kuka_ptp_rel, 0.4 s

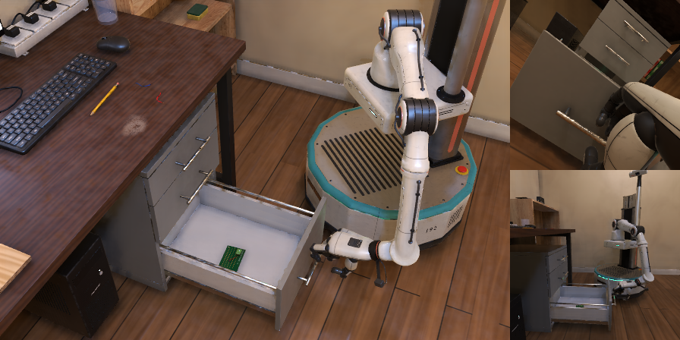R joints -68 95 66 -83 83 138, 429 332 178, 29 -30 -91, 64 -65 42, 24, tips 24 35 154, 24 99 157, 9 62 105, -14 57 94, -31 55 84. Torso joints 219. Camera 1042 1329 1722, -25 -68 -69, -94 35 -1

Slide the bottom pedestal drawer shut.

PTP_REL {A1 2.89, A2 -0.73, A3 2.48, A4 -2.40, A5 -2.05, A6 1.92}
GRIP(24.7)
